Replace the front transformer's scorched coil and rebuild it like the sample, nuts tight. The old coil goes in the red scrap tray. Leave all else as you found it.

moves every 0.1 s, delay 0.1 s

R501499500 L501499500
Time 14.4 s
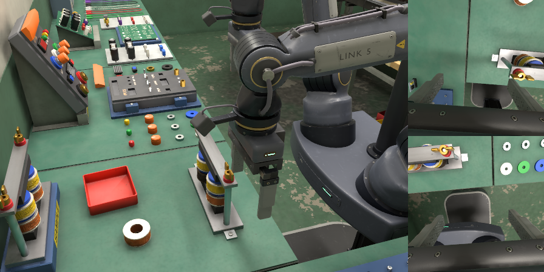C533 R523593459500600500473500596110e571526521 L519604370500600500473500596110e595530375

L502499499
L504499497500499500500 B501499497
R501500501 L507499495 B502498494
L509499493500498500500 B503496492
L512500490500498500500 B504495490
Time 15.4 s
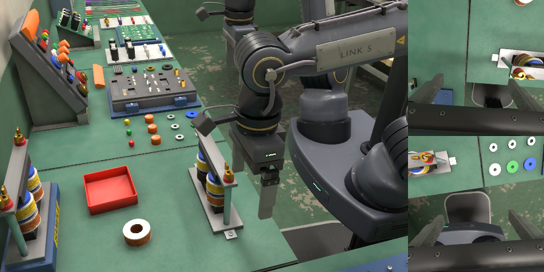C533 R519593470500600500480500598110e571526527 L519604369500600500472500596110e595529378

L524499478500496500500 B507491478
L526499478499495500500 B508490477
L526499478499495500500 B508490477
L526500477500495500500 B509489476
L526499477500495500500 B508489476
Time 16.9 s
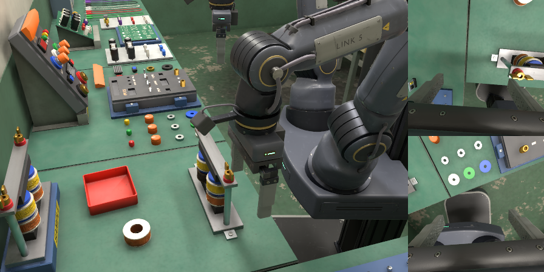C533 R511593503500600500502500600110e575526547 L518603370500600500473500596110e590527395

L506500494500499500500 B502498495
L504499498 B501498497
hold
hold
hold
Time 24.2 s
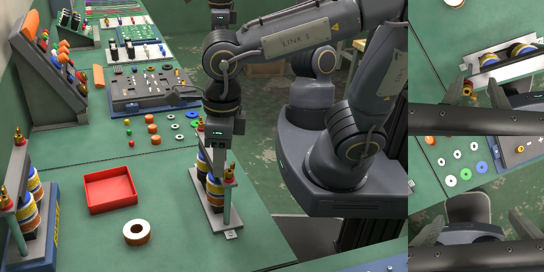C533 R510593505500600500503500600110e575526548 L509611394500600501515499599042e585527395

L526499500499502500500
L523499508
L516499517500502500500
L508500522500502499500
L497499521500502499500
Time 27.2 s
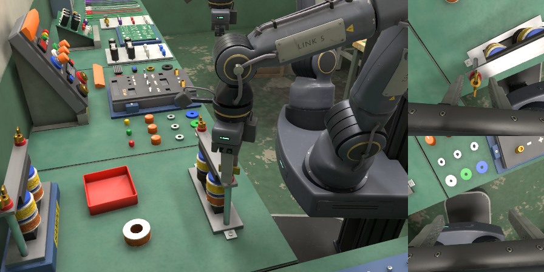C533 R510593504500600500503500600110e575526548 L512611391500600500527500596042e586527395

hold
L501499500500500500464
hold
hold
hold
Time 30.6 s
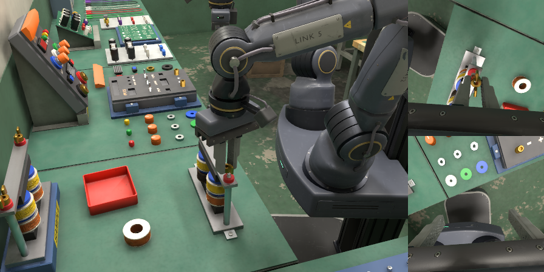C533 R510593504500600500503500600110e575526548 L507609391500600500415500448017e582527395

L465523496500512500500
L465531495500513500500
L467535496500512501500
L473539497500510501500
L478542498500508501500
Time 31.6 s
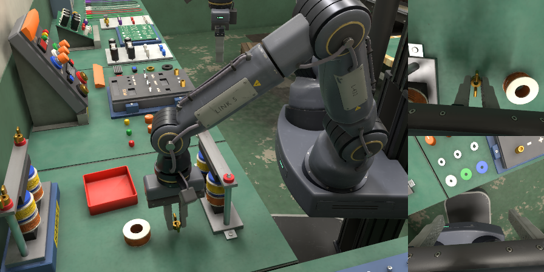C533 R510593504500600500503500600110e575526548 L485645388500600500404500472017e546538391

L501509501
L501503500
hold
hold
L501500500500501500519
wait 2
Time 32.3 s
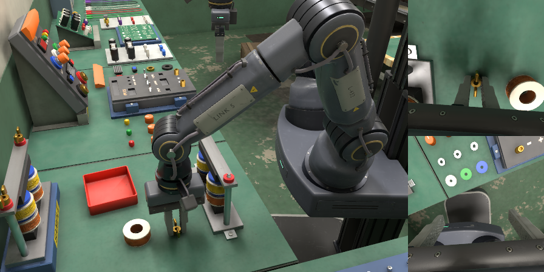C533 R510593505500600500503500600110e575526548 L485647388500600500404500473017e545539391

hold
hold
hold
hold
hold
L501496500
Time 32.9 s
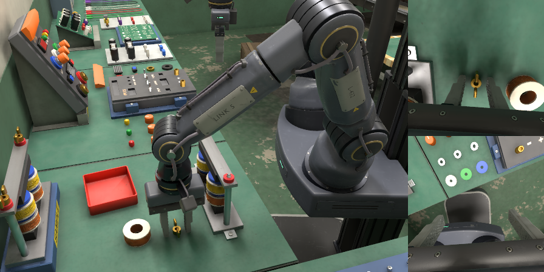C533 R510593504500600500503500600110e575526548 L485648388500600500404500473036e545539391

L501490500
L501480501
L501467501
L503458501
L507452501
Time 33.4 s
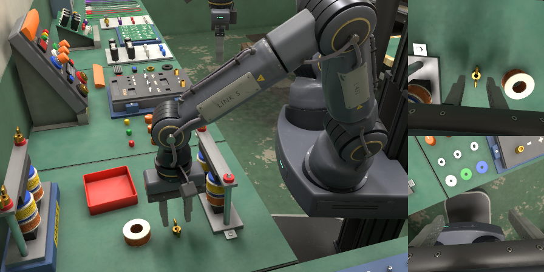C533 R510593504500600500503500600110e575526548 L485635388500600500404500473036e552535392

L512452502
L517453503
L525459503500500500503
L534466504
L540475505
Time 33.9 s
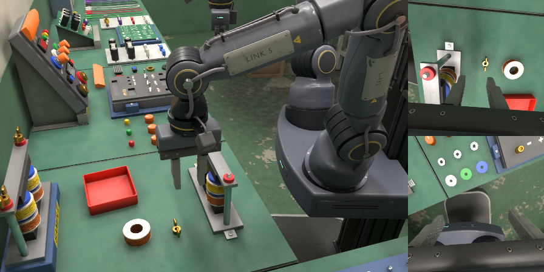C533 R510593504500600500503500600110e575526548 L496613389499600500404499473036e571528394

L543483505
L537495505500500499500
L524507503
L513514502
L506515501
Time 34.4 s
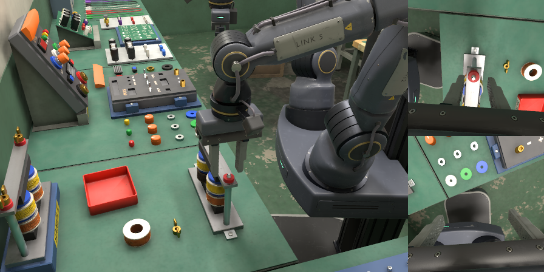C533 R510593504500600500503500600110e575526548 L511612391500600500404500473039e585527395

L502511500
L501505500
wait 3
L501499500500500500461
hold
hold
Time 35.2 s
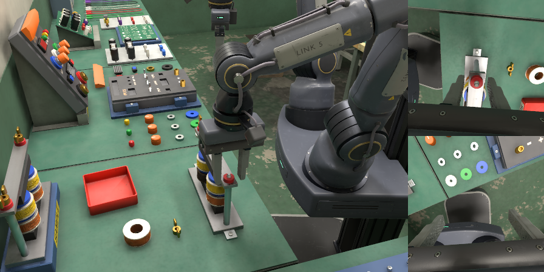C533 R510593504500600500503500600110e575526548 L512615391500600500404500473039e584527395

hold
hold
hold
L501496501
L501489501
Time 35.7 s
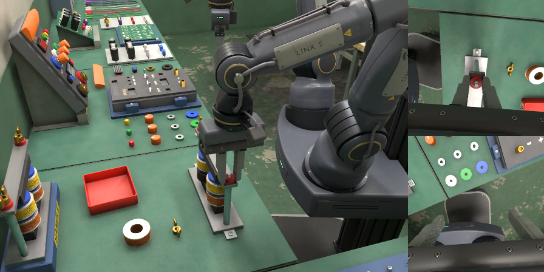C533 R510593504500600500503500600110e575526548 L512615391500600500404500473021e585527395

L499483499
L495481496
L486489489
L475504481
L468518475
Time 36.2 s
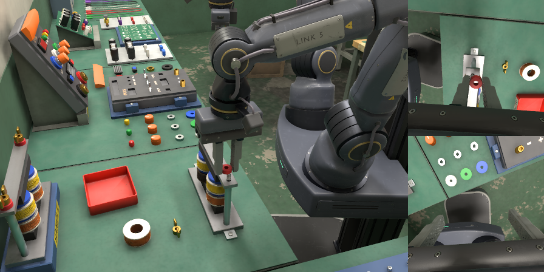C533 R511593505500600500503500600110e575526548 L507608388500600500404500473021e580527395

L466529475
L472537478
L479545483
L486550489
L491552494e470515490
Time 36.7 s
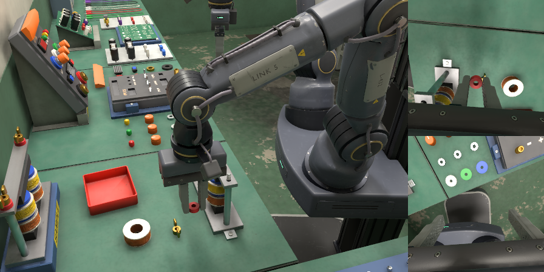C533 R510593504500600500503500600110e575526548 L493627377501600500404501473021e558533391

L496546496
L499536498
L500524500
L501514501
L501507501
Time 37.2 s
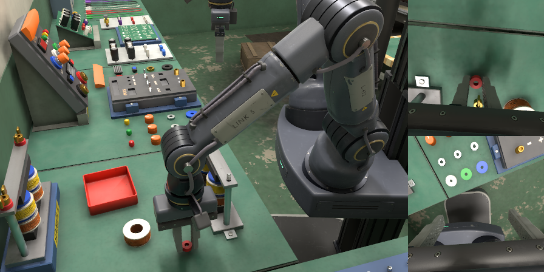C533 R510593504500600500503500600110e575526548 L491647375500600500404500473021e549538388

hold
hold
hold
L501499500
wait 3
L500499501500500500517
hold
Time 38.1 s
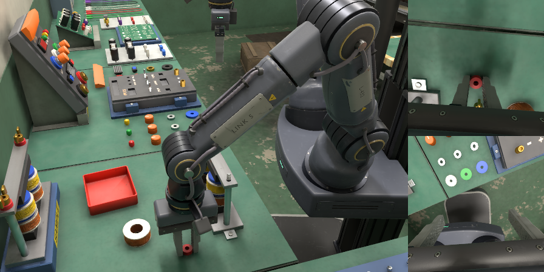C533 R510593504500600500503500600110e575526548 L491648375500600500404500473021e549538388

hold
hold
hold
hold
L501497500
L501491500
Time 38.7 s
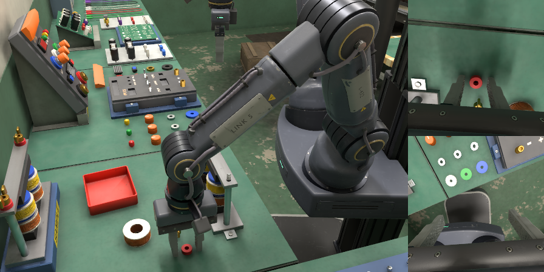C533 R510593504500600500503500600110e575526548 L491647375500600500404500473038e549538388

L501481503
L502467508500502500500
L503458515500504500500
L504456525500506500500
L505459533500507500504
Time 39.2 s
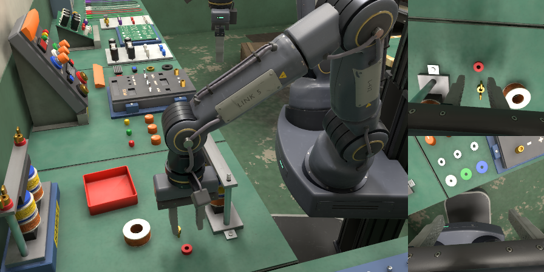C533 R510593504500600500503500600110e575526548 L491631381500600500402500478038e558532392

L506464539500509500500
L507468543500510500500
L507472545500511500500
L507475547500511500500
L507477549500511500500
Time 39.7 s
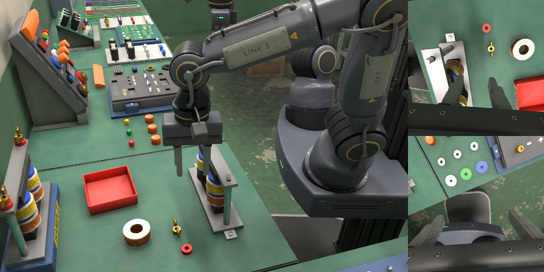C533 R510593504500600500503500600110e575526548 L494614404500600500400500496042e567529395

L507479550500512500500
L507480550500512500500
L507481548501511500500
L507483546501511499500
L506487540500510499500
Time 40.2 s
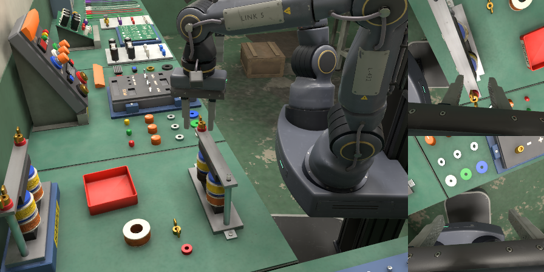C533 R510593505500600500503500600110e575526548 L497604430500600500402500517042e567528398

L505493529500507500500
L503497517501504500500
hold
L501500502
L501500500
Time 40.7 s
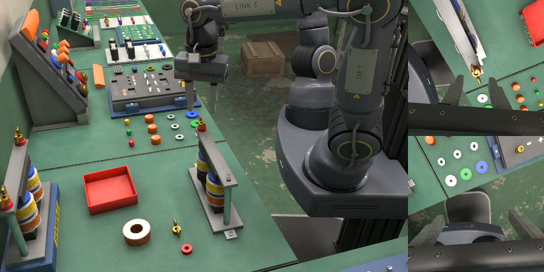C533 R510593505500600500503500600110e575526548 L498602438500600500403500524042e565528400

hold
L500500501
L500504505
L499509509
L499515509
L499518507
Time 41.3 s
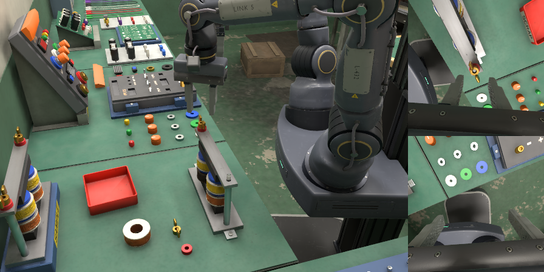C533 R510593505500600500503500600110e575526548 L497606441500600500403500524042e562528401

L500517504
L500512503500501501500
L499506506500502501500
L495501509500504500500
L490499511500505500500
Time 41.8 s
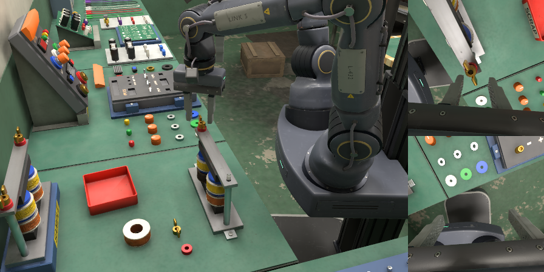C533 R510593505500600500503500600110e575526548 L496612444500600500404500527042e558529403

L485499508500506500500
L483499501500506500500
L482499494500507501500
L485500486500507501500
L492499480500507500500
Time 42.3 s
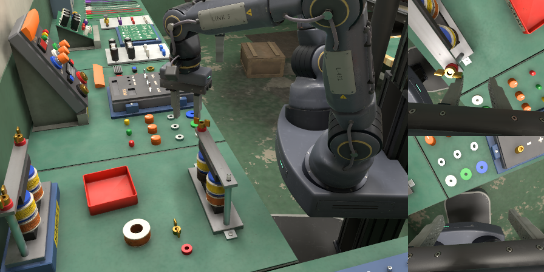C533 R510593505500600500503500600110e575526548 L488612444500600500408500538042e552531404

L499499477500507500500
L506499479500507500500
L516499486500507500500
L521499493500507500500
L523499503500507500500
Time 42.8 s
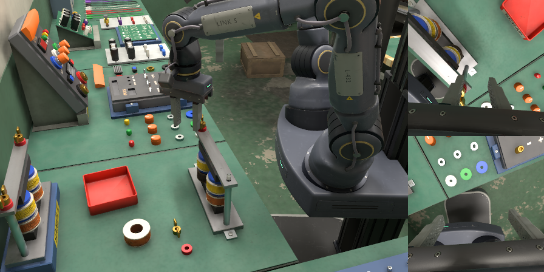C533 R510593505500600500503500600110e575526548 L491612435500600501413499550042e558529400

L522500513499508500500
L519499520499508500500
L513499523500507499500
L503499524501507500500
L493500521500507500500e482504505
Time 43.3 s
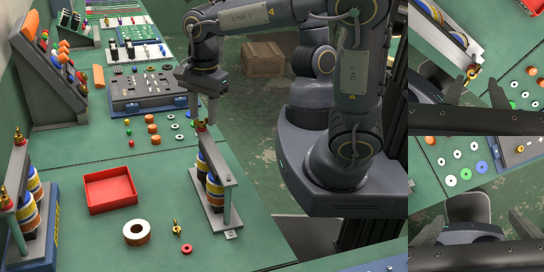C533 R511593505500600500503500600110e575526548 L498611444500600500421500561042e559529401

L485499515500507500500
L481499507500507500500
L481499497500507500500
L484499487500507500500
L487499482501507500500
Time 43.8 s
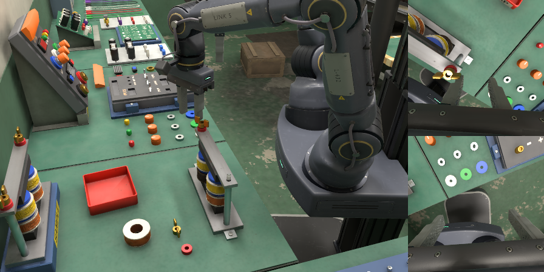C533 R510593505500600500503500600110e575526548 L490611446501600500429501571042e551531403

L492499479500507501500
L504500480500507501500
L514499483500507500500
L521499490500507500500
L524500498500507500500
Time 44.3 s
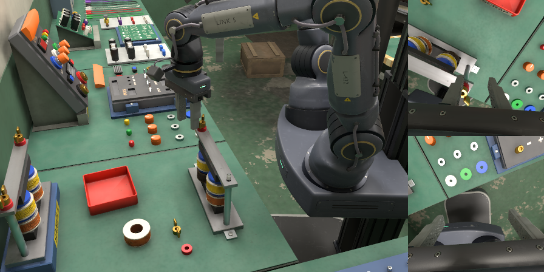C533 R510593505500600500503500600110e575526548 L492611438500600501439499579042e557530399

L525500507499507500500
L522499514499507500500
L517499520500507499500
L507499522500507499500
L497499523500508500500
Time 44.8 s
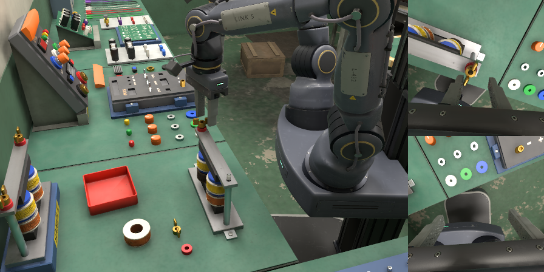C533 R511593504500600500503500600110e575526548 L501611445500600500450500586042e560529400

L489499519501507500500
L483499509501507500500
L479499499500507500500
L480499492500507501500
L483499488500507501500
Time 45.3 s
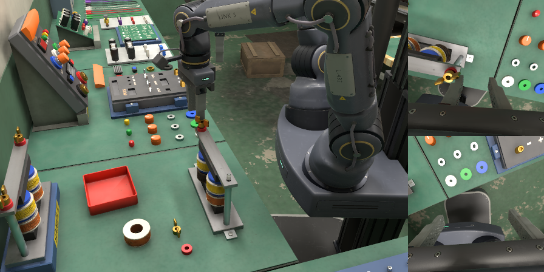C533 R510593505500600500503500600110e575526548 L492611448500600500462500592042e552531402

L491500482500507500500
L502500479500507500500
L511499480500507501500
L518499485500508501500
L524499493500508500500
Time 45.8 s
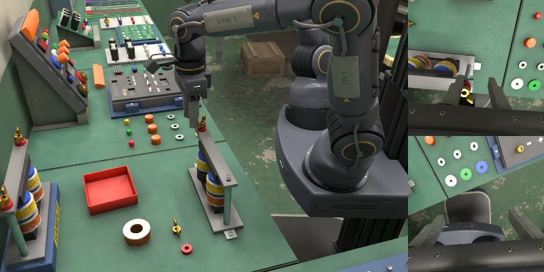C533 R510593505500600500503500600110e575526548 L494611439500600501474499597042e557530398

L526499502500507500500
L526499510499507499500
L520499515499507499500
L510499520500507500500
L501499522500507500500
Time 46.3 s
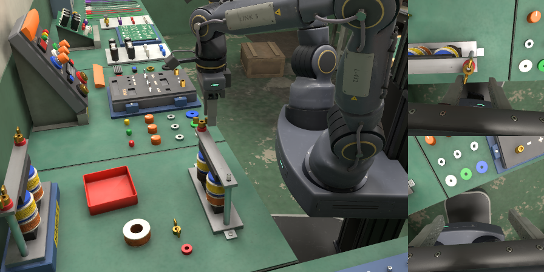C533 R510593504500600500503500600110e575526548 L503611444500600500487500599043e562529398

L491499519500507500500
L483499513501507500500
L479500506501507500500
L480500498500507500500
L483499489500507500500
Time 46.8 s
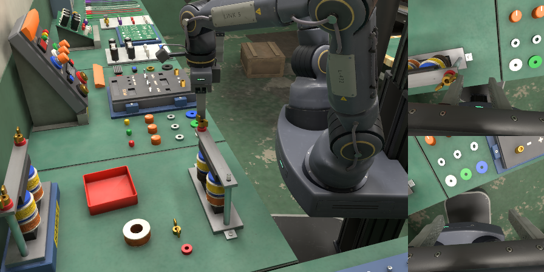C533 R510593505500600500503500600110e575526548 L495611450500600500500500600042e553531401

L489499482500507500500
L498499478500507501500
L506499479500507501500
L516499484500507500500
L523499490500507500500
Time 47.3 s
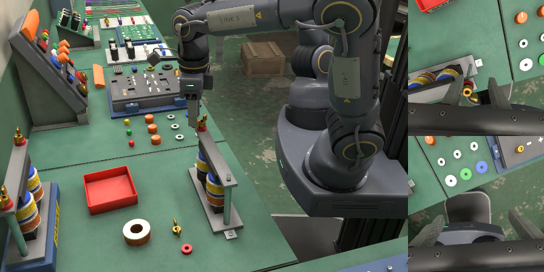C533 R510593505500600500503500600110e575526548 L495611440500600501513499599042e558530398

L527499496499508500500
L525499500499507500500
L518499506500505500500
L509500507500503500500
L501500501500502499500
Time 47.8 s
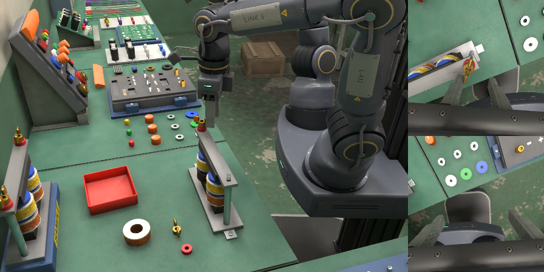C533 R510593505500600500503500600110e575526548 L505611441500600500523500597042e565528397

L495500495
L488500491
L486501492
L487501496e489504497
L491501500
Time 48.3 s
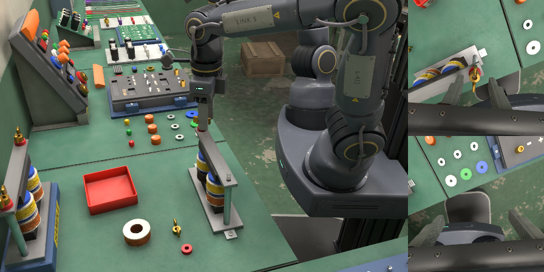C533 R510593505500600500503500600110e575526548 L499611438501600500524500597042e561530396

hold
hold
L501499500500500501460
L501499500500500501460
L501499500500500500460
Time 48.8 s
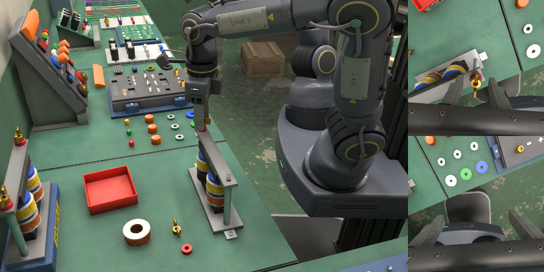C533 R510593505500600500503500600110e575526548 L498611438500600500524500597042e560530396

hold
L501500500500500500472
hold
hold
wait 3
L501500500500481500500
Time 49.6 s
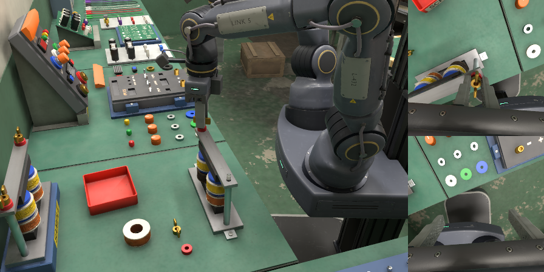C533 R510593505500600500503500600110e575526548 L498611438500600500524500597017e560530396

L501499500500461500500
L501499501500452500500
L501500501500453500500
L501500501500452500500
L501499500500452500500
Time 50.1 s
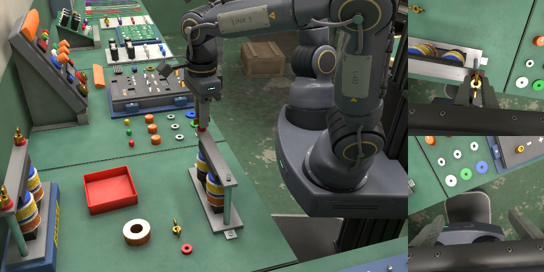C533 R510593504500600500503500600110e575526548 L498611438500600500448500585017e561529398

L501499500500452500500
L501499500500452500500
L501499500500451500500
L501500500500451500500
L501500500500453500500
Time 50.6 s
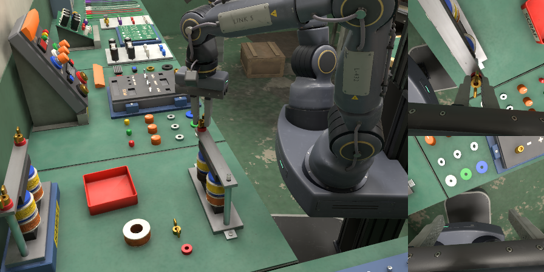C533 R510593505500600500503500600110e575526548 L498611438500600500401500514017e562528400

L501499500500453500500
L501499500500451500500
L501499500500456500500
L501498501500471500500
hold
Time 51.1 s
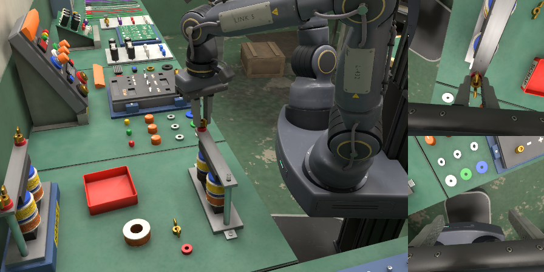C533 R510593505500600500503500600110e575526548 L498611438500600500418500442017e563528401

L501498500
hold
hold
hold
L500494501
L500489504500502500500
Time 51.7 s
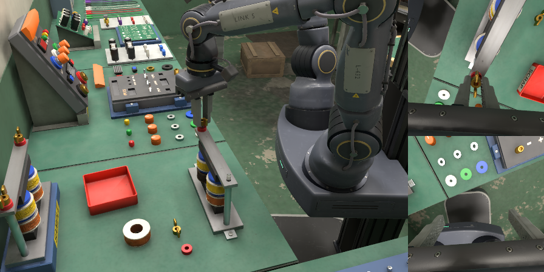C533 R510593505500600500503500600110e575526548 L498610438500600500419500441017e563528401

L496494514500507500500
L492505524500512500500
L489520532500516500500e469507511
L488532534500518500500
L490543528500515501500
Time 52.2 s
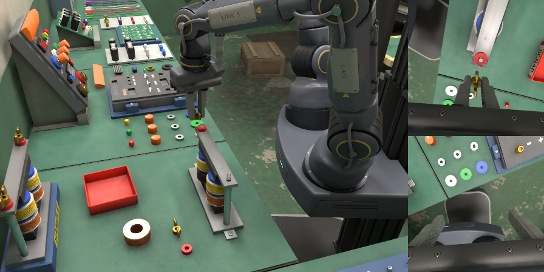C533 R510593505500600500503500600110e575526548 L493616450501600500408501461017e551530406

L493549520500511501500
L497552512501507501500
L499551507501504500500
L500543503
L500530501
